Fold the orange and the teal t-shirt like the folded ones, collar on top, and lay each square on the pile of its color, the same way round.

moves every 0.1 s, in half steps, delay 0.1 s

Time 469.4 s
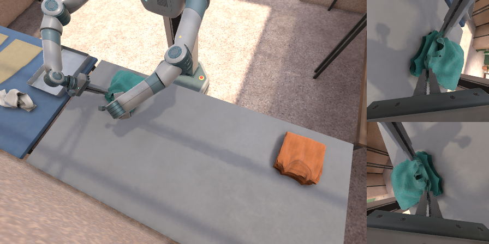C567 R380733400557579522427561471007e341653467 L413733383485579560483439577008e491657391

hold
hold
hold
hold
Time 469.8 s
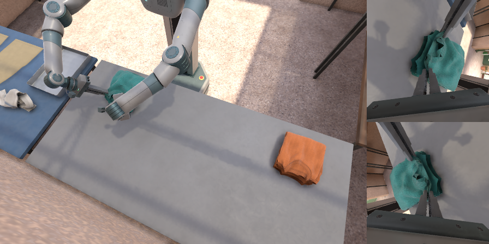C567 R380733400557579522426561471007e341653467 L413733383486579560482439577008e490658391

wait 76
R504488508496498501500 L504490508496502505500
R506478513489496501500 L506480513492504510500
R509468518483494501500 L509468518489506513500
R511464523481492500500 L512462521489508515500
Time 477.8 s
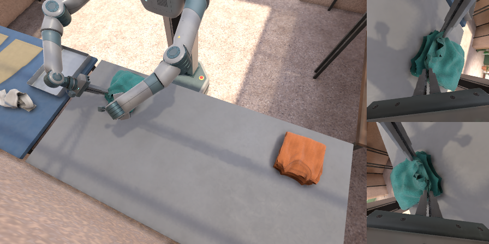C567 R380732400557580520427560469007e338651470 L414732383485580558485440578008e495656390

R511460525481492500500 L511458523489508515500
R512460527481490500500e465468535 L513460525491508516500e550472489
R512458527481490500500e465466537 L513460525491508516500
R514456528481490500500e466470539 L513458525491508516500
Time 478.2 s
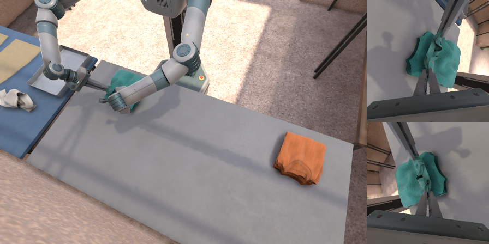C567 R382726404556582514428556459007e331645477 L415726387480582554493444583008e504651388

R515454530479490499500 L514454528488510517500
R515452532475490498500e464470545 L515450530487510521500
R516450535473488499500e461472553 L517448531484512522500
R517448537473486499500e463472555 L518448534484512522500
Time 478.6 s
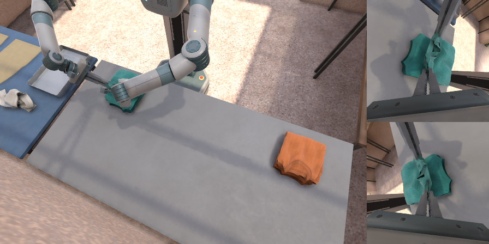C567 R384719408555583507431551448007e324640485 L417719391475583550503450586007e515646387

R518444540473486499500e465472556 L518444535484512524500
R520444542473486499500 L519444538484512524500
R520446542473486499500 L519446538484512524500
R522446543470486501500 L521444539486512523500
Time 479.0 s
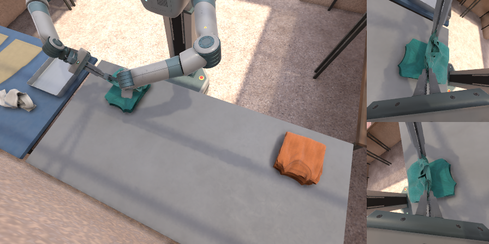C567 R387711414555583499435542436007e318635494 L420711396467584543515459590007e526642387

R522446543473488499500 L520446540486512523500
R523448546473488499500 L520448540486512523500
R523446546475488500500e475482555 L520448540484512522500e551482511
R522448547475488500500e477482556 L522446543485512520500e553482511
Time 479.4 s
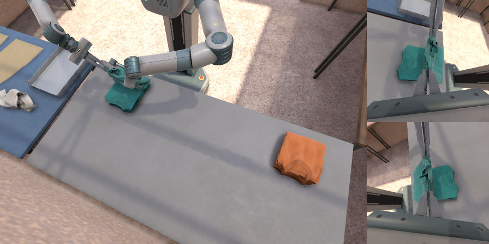C567 R390703421555583489440531427007e314632504 L423703402459583539525469592007e536639388

R522448547475488500500e479484556 L523448544485512520500e551484511
R524450548475486500500e479488556 L523452546487512521500e549490512
R524456548475486500500e482494555 L522456543487512521500e549492510
R524460548475488500500e482496553 L522460541487512521500e548496514
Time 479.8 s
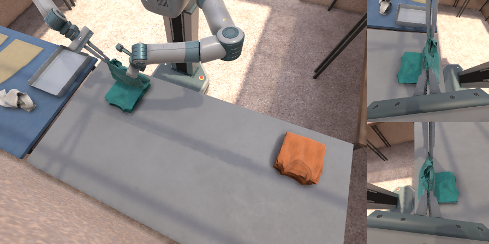C567 R393695428556581481445520419007e310629513 L426695409452581535534480592007e544637390

R524468548479490499500e486498548 L520466542488510517500e541498509
R522472547484492499500e488498542 L520472540491508514500e539498511
R522474547485492499500e489498539 L520474542494506513500e530496512
R522476547487494500500e492496535 L520478540494506511500
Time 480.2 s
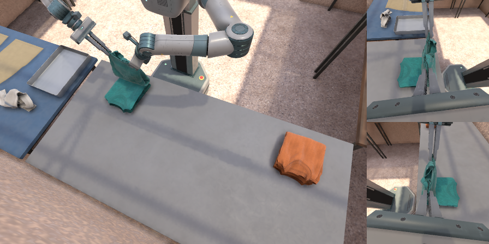C567 R397690435557578475449510415007e308628521 L429690415447578532540490591007e551636392

R523480546489494501500e491498535 L520480542494506511500
R523482544490494499500e491500533 L520482540495506509500
R519486538490494499500 L518486535495506509500
R516490533490494499500 L515488530495506509500
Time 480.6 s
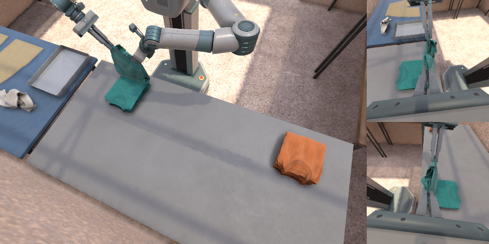C567 R400687442558576472452505413007e307627527 L432687421443576531543495590007e556635394

R512494527492496499500 L513494525496504507500
R511498523494496500500 L510498520
R509500518 L509500516497502503500
R509502516 L508502515
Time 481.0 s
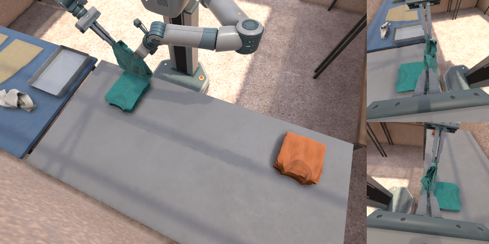C567 R402686446559575470454501411007e306628530 L434686425441575531545498589007e558636395

R507502511498498499500 L507502511
R506504508 L505504510499502502500
R503504505
R503504505498500499500 L503504505499500502500
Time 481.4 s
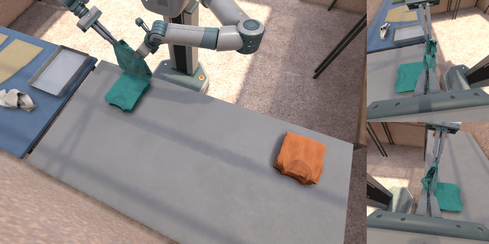C567 R403687447560575470455500411007e306629531 L435687426441575531545499589007e559636395

R501504503 L501504503
R501504503 L501504503
R501504503
hold
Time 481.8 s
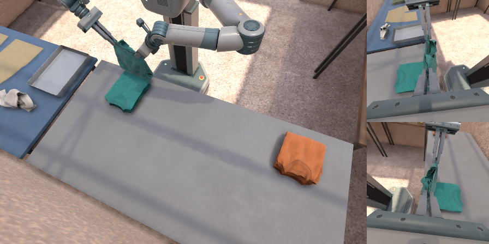C567 R403688448560574470454500411007e306629531 L435688426440574530545500589007e559637395

hold
hold
hold
hold
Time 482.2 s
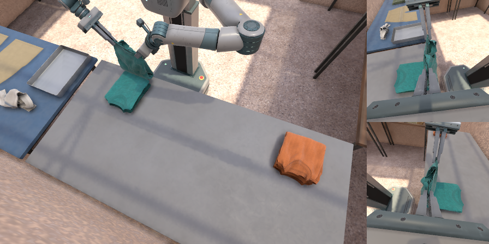C567 R403688448560574470454500411007e306630531 L435688426440574530545500589007e559637395

hold
hold
hold
hold
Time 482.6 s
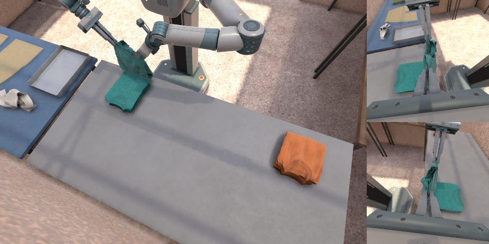C567 R403688448560574470454500411007e306630531 L435688426440574530545500589007e559637395

R500498500 L499500497
R499500497 L496500492
L495502490
R499502497 L495504490
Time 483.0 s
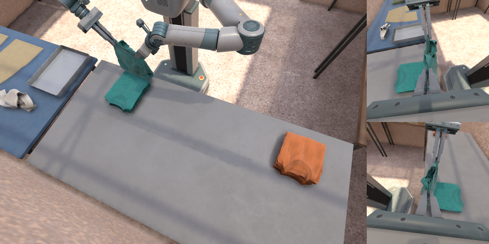C567 R403688447560574470454500411007e306630531 L434688426440574530545500589007e559637395

R499504497 L496504492
R499506497 L496506492
R499508497 L497508495
R499512497502500501500 L497512495
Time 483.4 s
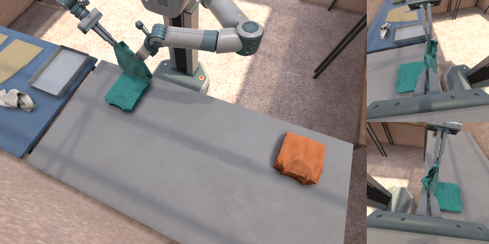C567 R402689447560574470455500411007e306630530 L434689424440574531545500589007e558638395

R499514497502502501500 L499514497501498498500
R497516495504502501500 L499514496501498496500
R496512492504502499500 L498512493502498494500
R494510487506504500500 L495510490504498495500
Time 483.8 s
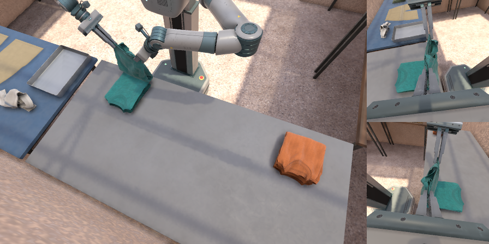C567 R402692446559575470454501411007e306631529 L433692423441575531545499589007e557639394

R491506482508504501500e506494477 L492508485504496493500
R487504475508504501500e507492473 L490506480504496493500
R485504470508504501500 L487504475504496493500
R484504467508504501500 L487504470504496493500
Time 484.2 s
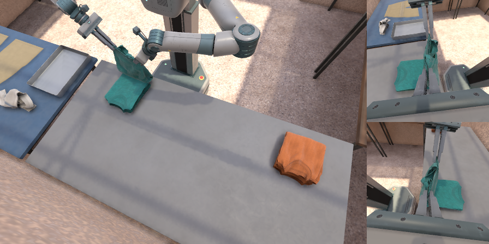C567 R400693443559576472452505412007e307630526 L432693420443576531543495590007e554639393

R482506466511506499500 L485504470506494489500e468494489
R482506465515506501500 L485506468508494488500e466494489
R481508462516508501500 L484508467509494486500e462492487
R480508458516508501500 L482510465509492486500
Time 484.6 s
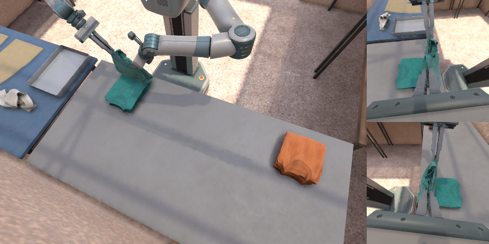C567 R397694437558578476450511414007e308630520 L429694415447578533540489591007e550638392

R480512458516508501500 L482512465509492486500
R480512458516508501500 L482512465509492486500
R482512460516508501500 L484512465509492486500
R483514463516508501500 L485514468509492486500
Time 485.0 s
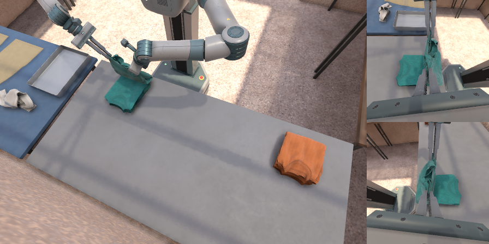C567 R394696430557580481446519418007e310630513 L426696409451580535535481592007e543638390

R482516465517508499500 L487516470509492486500
R484516465517508499500 L487516470509492486500
R484516467517510499500 L487518470509492486500
R485518468516510501500 L486518472509492486500
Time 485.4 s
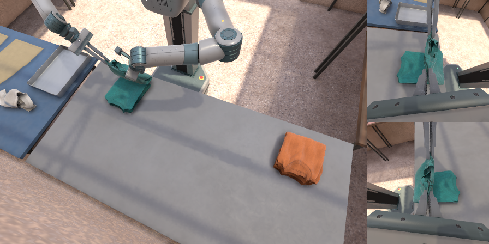C567 R391699424557581486443527422007e313631506 L424699404456582537530474592007e537639388

R485520470516510501500e521504454 L487520475509492486500
R486520472515508501500e521504456 L489520477509494486500e451502494
R490514480510506501500 L493514483
hold
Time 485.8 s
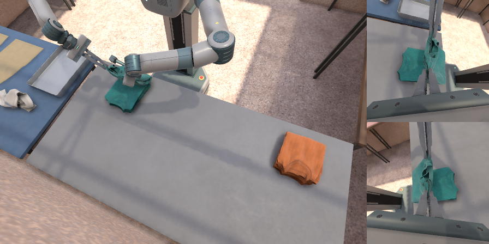C567 R389702419556582491439533428006e315632501 L422703400461583540524467591007e531639388

L499500497501498498500
hold
R501498503500500500500
hold
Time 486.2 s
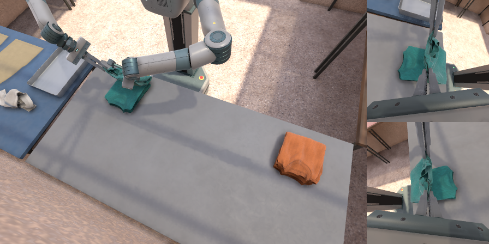C567 R388703418555583492438534429006e316631500 L421703399462583541522466591007e531639387

hold
hold
hold
hold
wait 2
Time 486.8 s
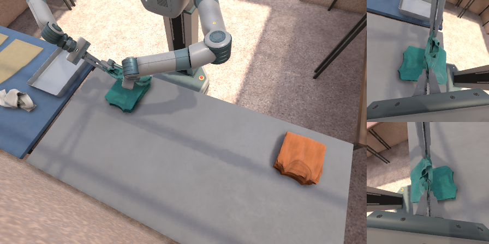C567 R388703418556583492438534429006e316631500 L421703399462583541522466591007e530639387

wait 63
R497506491506502500500 L496506492504498495500
R492514480513506500500 L492514485508496490500
R488522473519508500500 L489522477509494484500
R485528470521508501500 L488526473509492484500
R486530472519510500500 L488528473509490484500
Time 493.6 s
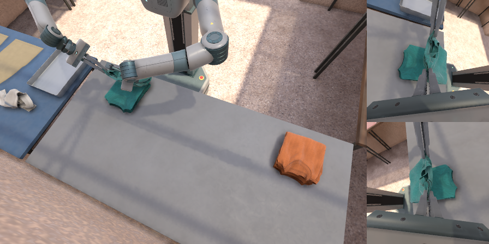C567 R387705415556583496437539433006e319633494 L420706396465583543518461590007e525640387

R486530472519510500500 L487530475511490485500
R488530473519510500500 L489532475512490483500
R488534473519510500500 L489534477512492483500
R488536473521510501500 L489536475510492482500
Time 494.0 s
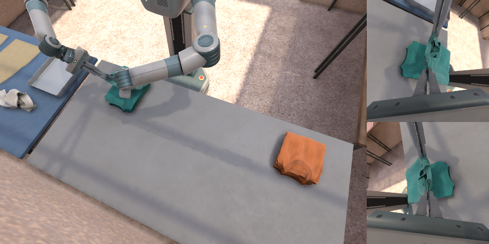C567 R385710410556583502434546441006e323637488 L418711392470583547510454588007e517643387

R488540473521510501500e540524444 L489540475510490482500
R488544473523510501500 L489542475511490480500
R488544473523510501500 L489546475513490481500
R489544475523510501500 L491544478513490481500e427532510
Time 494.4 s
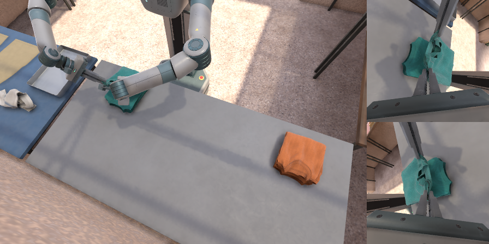C567 R382717405556582509431553451006e329641479 L416717388476583551501448585007e508647387

R490544480521510501500 L491544482512490483500e429530510
R492540485518510502500 L494540487509492484500
R493538489514508503500 L495536490506494487500
R495534490512506502500 L496534492506494489500
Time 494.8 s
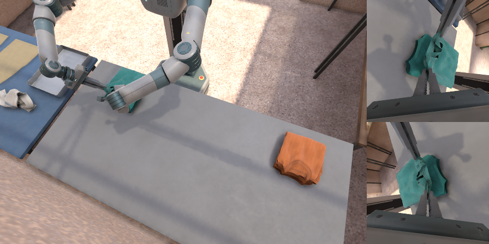C567 R381724402557581516428558461006e334646473 L414724384481581556492442581007e499651388

R496532492510506501500 L496532492505494491500
R496530492510506501500 L498530493505494491500
R497526495510506501500 L499528496505496491500
R497526497510504501500 L501526498505496491500
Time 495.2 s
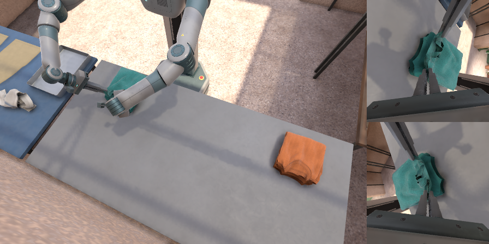C567 R380730400557580519427560467006e339651469 L413730383484580558486440579007e494655390

R499522497510504501500 L500522500505496491500
R500514500 L500514500
R502508501
R501502503
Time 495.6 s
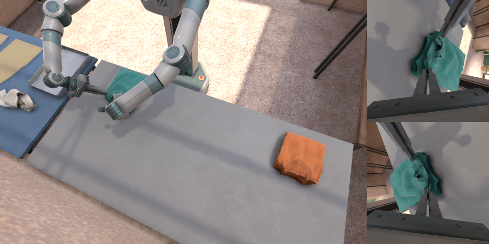C567 R380733399557579522426561471007e342653467 L413733382486579560482439577008e490658391

hold
hold
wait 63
R499502502 L502502501
R497506501 L502506501
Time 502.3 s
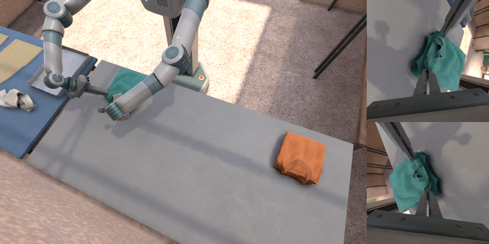C567 R380733399557579522426561471007e342654467 L413733382486579560482439577008e490658391

R497508501 L503508499
R497506501500500500504 L503506499500500500503
R497504501 L503506499
R496502501500500500510 L503506497500500500510
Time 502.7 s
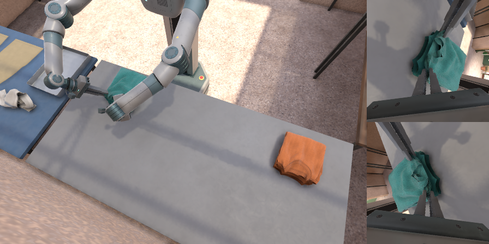C567 R379734399557579522426561471011e343655466 L413734382486579560482438577011e489659392

hold
R494502500 L506504496
L506504496
R494500498 L506504494
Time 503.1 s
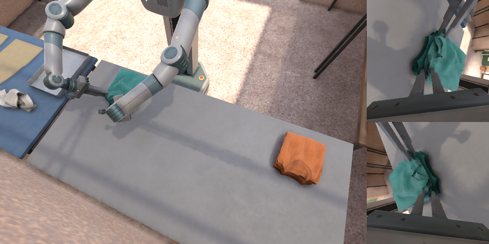C567 R378734399558579522427562471020e343655466 L413734381486578561483438576019e488659392

R491500497499500504500 L508504490494500498500
R489500496498500506500 L509504486492500497500
R485502495497500508500 L511504480491500497500
R482500496497500509500 L511504480491500497500
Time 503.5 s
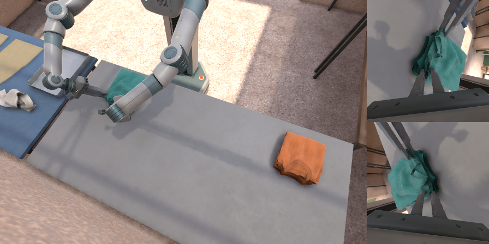C567 R377735398556580521425560471021e343655466 L414734380486580559482440578019e488659392

R479500493497500509500 L512504477491500497500
R477498492497500509500e512494489 L513506475489500496500
R477500492497500509500e513496487 L513506473488500498500
R477500492497500509500e514492490 L513506473488500498500e489492501
